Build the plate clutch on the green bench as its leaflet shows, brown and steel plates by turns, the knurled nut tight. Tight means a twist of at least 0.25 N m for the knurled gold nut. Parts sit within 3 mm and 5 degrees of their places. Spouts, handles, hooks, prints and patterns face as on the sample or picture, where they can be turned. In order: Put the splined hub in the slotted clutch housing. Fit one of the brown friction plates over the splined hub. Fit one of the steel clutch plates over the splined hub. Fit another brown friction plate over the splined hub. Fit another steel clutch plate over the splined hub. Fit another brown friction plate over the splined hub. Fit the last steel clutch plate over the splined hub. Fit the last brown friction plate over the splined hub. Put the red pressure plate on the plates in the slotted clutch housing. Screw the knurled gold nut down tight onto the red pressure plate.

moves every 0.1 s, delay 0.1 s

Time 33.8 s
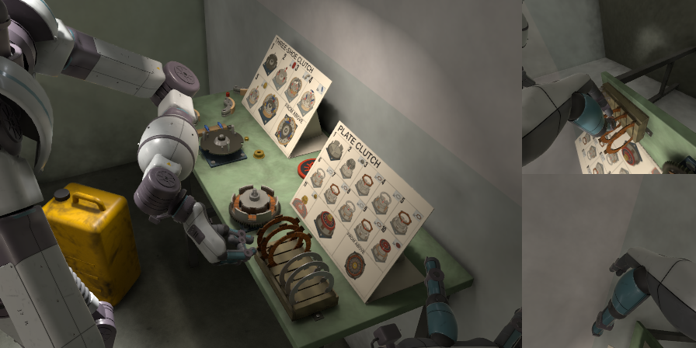C537 R578643376544489589588524459119t521486652i530630654m506630655e432701363 L494717470581546537469479593000t522456653i525428655m509446593e437678586

L511497475483496494500e491521487
L511497474483496494500e491521485
L512497474482495494500e490522483
L512497475482495494500
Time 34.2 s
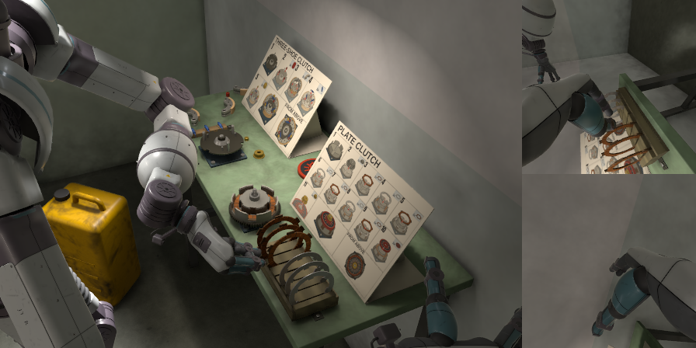C537 R578643376544489589588524459119t521486652i530630654m506630655e432701363 L499715459581549531461505592000t522456653i525428655m509446593e433687579

L512498476483496494500
L516503485487497495500
L521507495492498497500
L522509503496499498500e500499501
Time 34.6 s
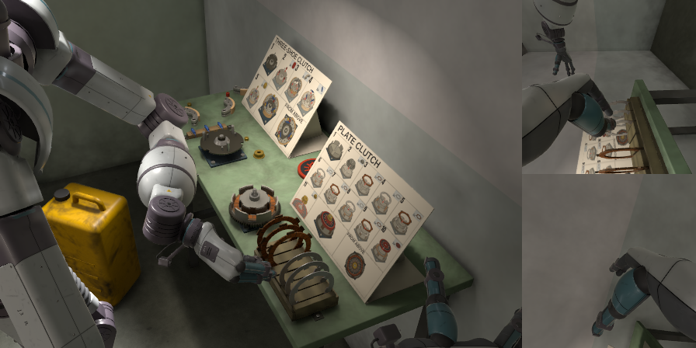C537 R577643376544489589588524459119t521486652i530630654m506630655e432701363 L505716452583550527457524587000t522456653i525428655m509446593e429694574

L519509506
L515507507
L511505506
L506503504
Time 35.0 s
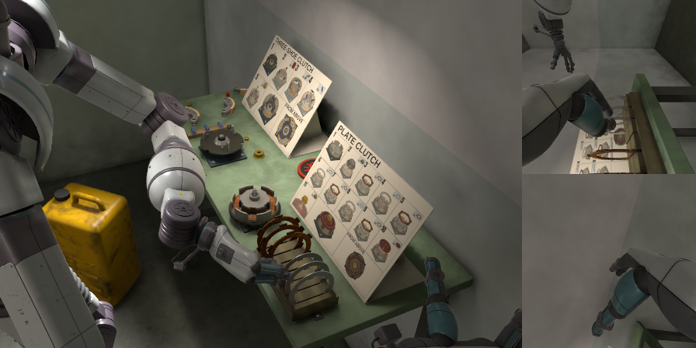C537 R578643376544489589588524459119t521486652i530630654m506630655e432701363 L512719454583549526457526587000t522456653i525428655m509446593e430692575

L502501501
hold
Li499499500
Li499499501
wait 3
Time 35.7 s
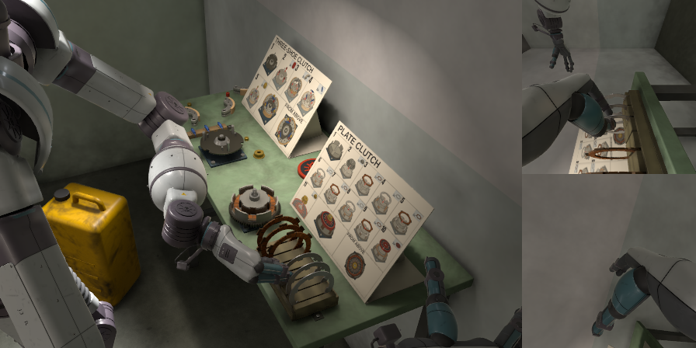C537 R578643376544489589588524459119t521486652i530630654m506630655e432701363 L512719455583549526457526587000t522456653i524427656m509446593e430692575

hold
L498499500t500499500i501504499
L497499499t500496500i501507499
L497499499i501506500
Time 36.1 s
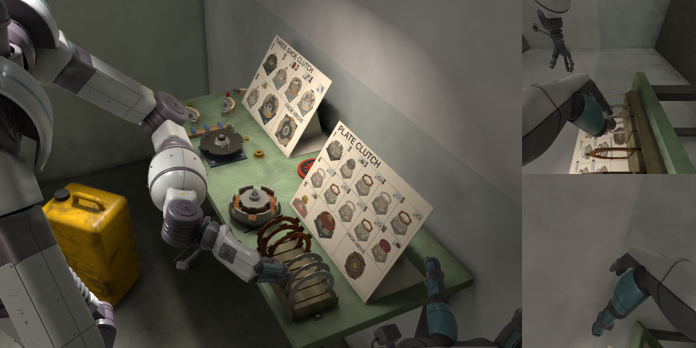C537 R578643376544489589588524459119t521486652i530630654m506630655e432701363 L512719454583549526457526587000t522455653i525431655m509446593e429692575

Lt499496500i500504500
L500500500t500501500i500502500
Lt501488496i502513495m500500498
Lt503475490i505525488m500501496
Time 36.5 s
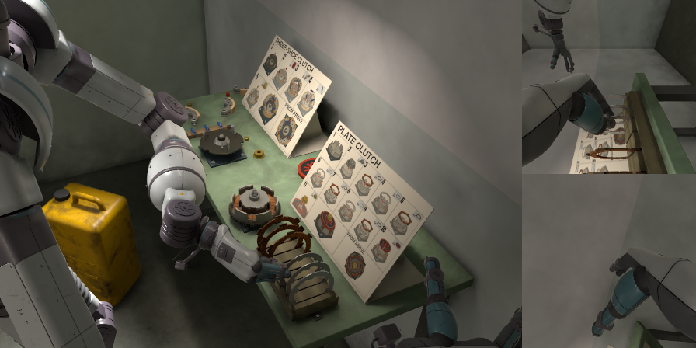C537 R578643376544489589588524459119t521486652i530630654m506630655e432701363 L512719454583549526457526587000t521453653i525435655m509446592e429693575

L500498500t505466484i507532482
L500490500i506530484m500500496
L500481500i506531484m500500496e508492503
L500473500m500500496e511488503
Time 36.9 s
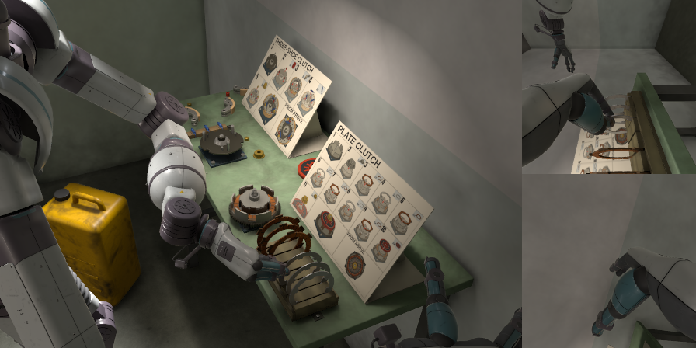C537 R578643376544489589588524459119t521486652i530630654m506630655e432701363 L512715454583549526458526587000t521450652i525436654m509446587e431691575

L500468500m500500496e512488503
L501460500e514486502
L501453500m500500496e517483501
L501446500e520479500
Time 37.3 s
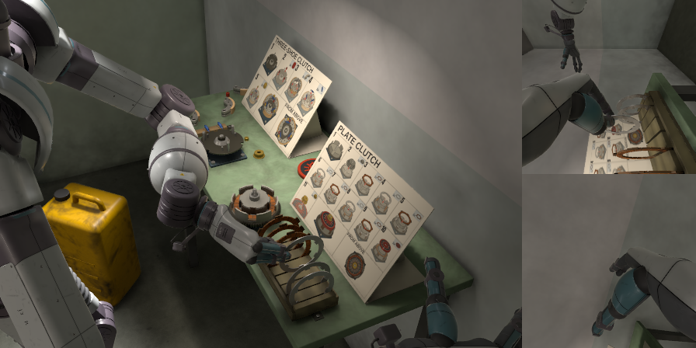C537 R578643376544489589588524459119t521486652i530630654m506630655e432701363 L512699454583549526458526587000t521450652i526436654m509446582e437685576

L500446501e521477500
L497453506504501501500m500499498e520474504
L494464513509502503500e518470510
L492484521513503504500e512471517
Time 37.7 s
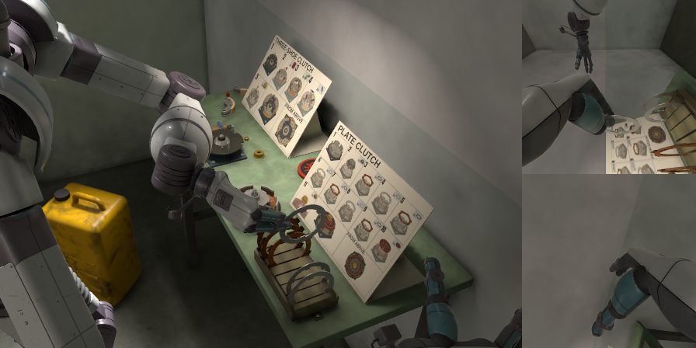C537 R578643376544489589588524459119t521486652i530630654m506630655e432701363 L510679457583549527459520589000t521450652i526436654m509445579e445674578

L490501525516504505500
L488511527518505506500
L488511528518505506500
L488511527518505506500
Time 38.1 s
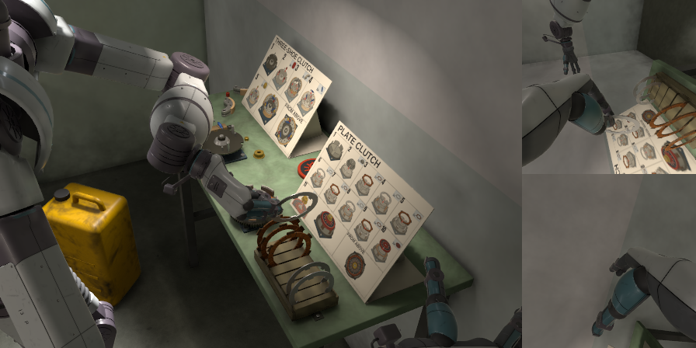C537 R578643376544489589588524459119t521486652i530630654m506630655e432701363 L506682468582547533465495594000t521450652i526436654m509445579e446664587

L488512527518505506500e502473518
L489511527519505506500
L489511528519505506500
L488512527518504506500
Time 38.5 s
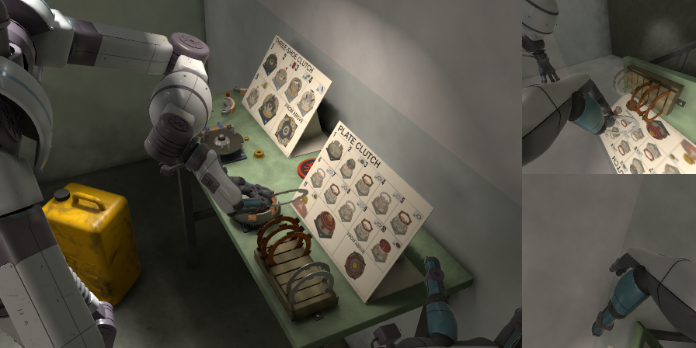C537 R578643376544489589588524459119t521486652i530630654m506630655e432701363 L501686480581543539474467591000t521450652i526436654m509445579e447653595

L488512527518504506500
L488511527518505506500
L488511528518505506500e501479510
L488511527518504506500e502480508
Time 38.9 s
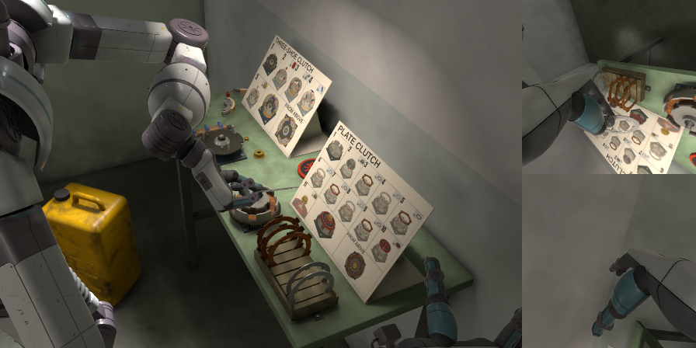C537 R578643376544489589588524459119t521486652i530630654m506630655e432701363 L496691492581538543484443581000t521450652i526436654m509445579e446645600

L488512527518504506500e502483506
L488512527518504506500t507469485m500499500e501484506
L488513528518504506500
L488511528519505506500
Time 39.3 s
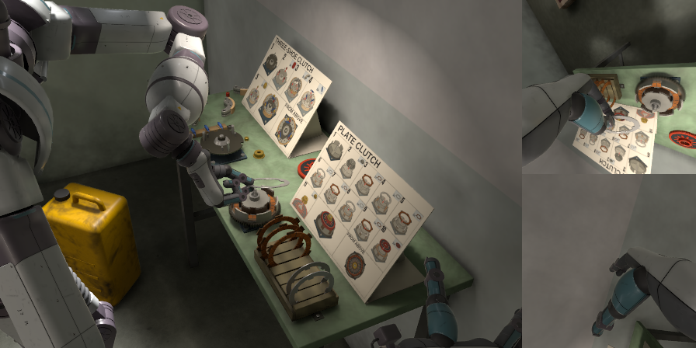C537 R578643376544489589588524459119t521486652i530630654m506630655e432701363 L491696504582533547494423564000t521450652i526436654m509444579e446639603

L487512527519505506500
L488511527518504505500
L488513526517504505500
L491522521514503504500
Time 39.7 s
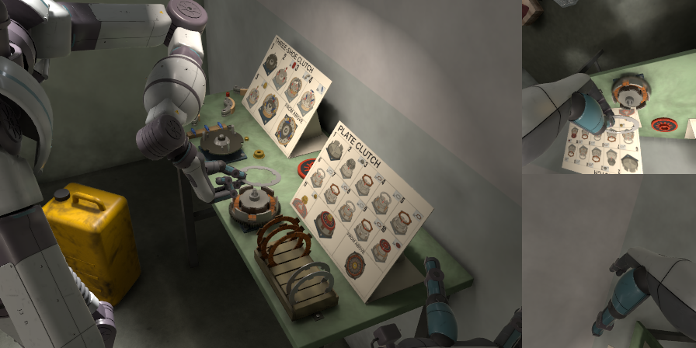C537 R578643376544489589588524459119t521486652i530630654m506630655e432701363 L486700515584526548504409542000t521450652i526436654m509444579e446635605

L494531515510502503500e501508496
L496532507
L499523502502500501500
L500513500
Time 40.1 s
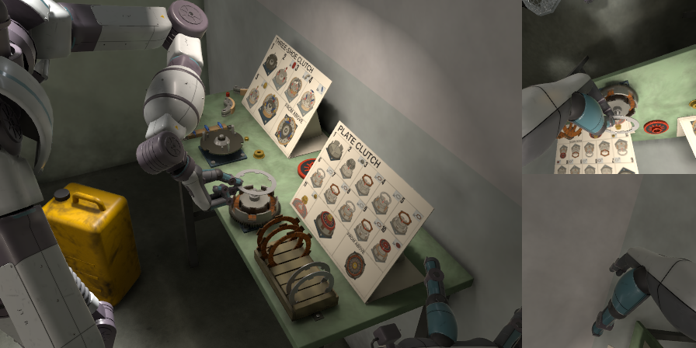C537 R578643376544489589588524459119t521486652i530630654m506630655e432701363 L484712519584524549507406533000t521450652i526436654m509444579e446639603

hold
hold
hold
hold
L500507500497500501500
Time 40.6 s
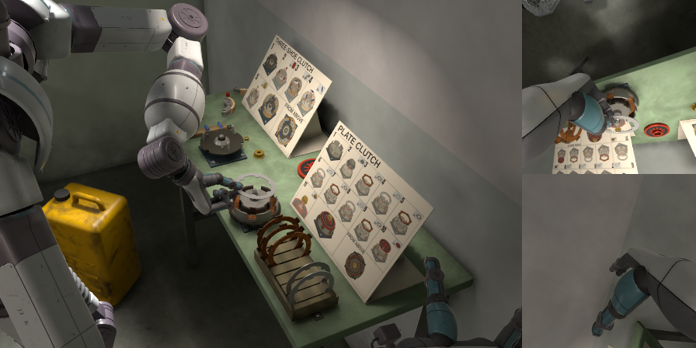C537 R577643376544489589588524459119t521486652i530630654m506630655e432701363 L484713519584524549508406533000t521450652i526436654m509444579e445639603

L499513500495501502500
L499515501495501502500
L499512501497501501500
L499511500
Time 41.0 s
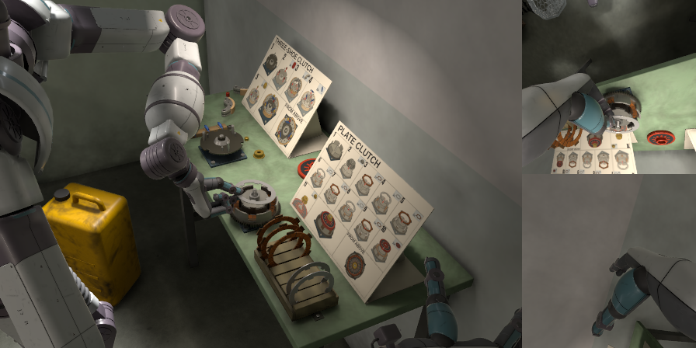C537 R577643376544489589588524459119t521486652i530630654m506630655e432701363 L484719519583529547510408538000t521450652i526436654m509444579e442642606

L500510500
L500509500
L500509500
L500509500
